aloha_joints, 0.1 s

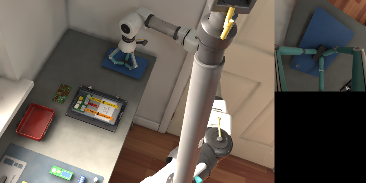R joints 106 48 -103 67 -84 83 77, 686 -335 780, 0 0 -100, -51 86 0, 17, tips 0 -19 167, 9 10 165, -9 9 165. Torso joints 208. Camera -29 344 2037, 37 -42 -83, -62 -77 11
[1.851, 0.846, -1.791, 1.164, -1.460, 1.449, 1.339, 0.10, 0.000, -0.019, 0.167, 0.009, 0.010, 0.165, -0.009, 0.009, 0.165, 0.208]

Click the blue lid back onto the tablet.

[1.876, 0.848, -1.789, 1.232, -1.460, 1.467, 1.404, 0.01, 0.000, -0.008, 0.162, 0.003, 0.002, 0.161, -0.004, 0.002, 0.162, 0.208]
